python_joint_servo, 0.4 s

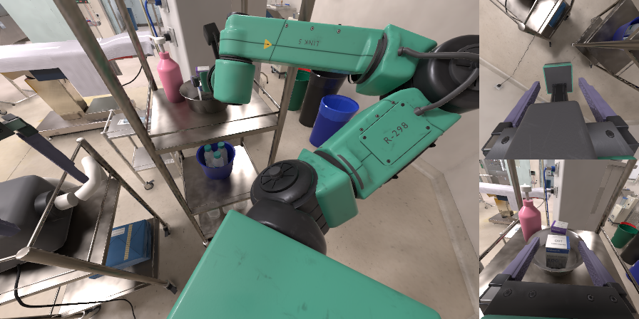R joints 57 134 -34 136 -120 59 75, 389 -464 122, 71 -63 -30, -66 -75 0, 80. L joints 127 12 -86 88 127 -101 82, 389 -41 100, 0 0 -100, 0 -100 0, 80. Torso joints 722. Camera 88 -71 312, 30 -59 -75, -89 -46 0
right.servo_j([0.989, 2.342, -0.594, 2.377, -2.102, 1.026, 1.316])
right.gripper.move(0.080)
left.servo_j([2.223, 0.205, -1.504, 1.542, 2.216, -1.766, 1.426])
left.gripper.move(0.080)
torso.move(0.722)

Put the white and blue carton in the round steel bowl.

right.servo_j([1.327, 2.315, -0.544, 2.388, -1.659, 1.304, 0.928])
left.servo_j([2.224, 0.201, -1.503, 1.533, 2.215, -1.770, 1.422])
torso.move(0.720)
